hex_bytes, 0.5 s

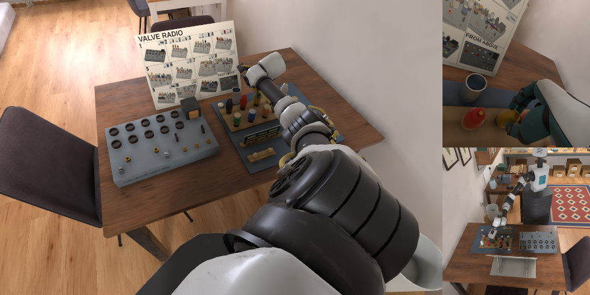R 173 610 740, 0 100 0, 10 0 99, 21, tips 15 28 125, 24 63 125, 6 64 125, -10 40 66, -21 39 60. Base. Head -49 53. Camera 698, 2 81 59, 100 -2 0

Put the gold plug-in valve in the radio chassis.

83B7EF640800800800F6380C8A57D37F37AD7E48027A27CF8017FF7C880F80C7CA800800800800800
